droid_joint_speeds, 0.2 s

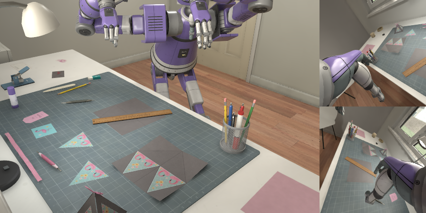R joints -38 71 121 132 103 -93 24, 329 -384 233, -1 0 -100, 100 1 -1, 38, tips 16 8 119, 16 80 113, 6 43 74, -10 40 66. L joints 155 7 -78 98 81 -102 89, 476 -94 273, 0 0 -100, -100 0 0, 96, tips 15 12 123, 21 -106 124, 4 -106 125, -13 -107 122. Torso joints 237. Camera 1453 -457 559, -85 20 -48, 22 98 1

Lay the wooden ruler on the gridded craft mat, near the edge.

[-0.26, 0.22, -0.69, 0.08, -0.66, 0.73, 0.19, 0.67, -0.004, 0.004, -0.015, -0.003, 0.000, 0.001, 0.000, 0.000, 0.000, 0.000, 0.000, 0.000, 0.00, 0.00, 0.00, 0.00, 0.00, 0.00, 0.00, 0.00, 0.000, 0.000, 0.000, 0.000, 0.000, 0.000, 0.000, 0.000, 0.000, 0.000, 0.000, 0.000, 0.000]
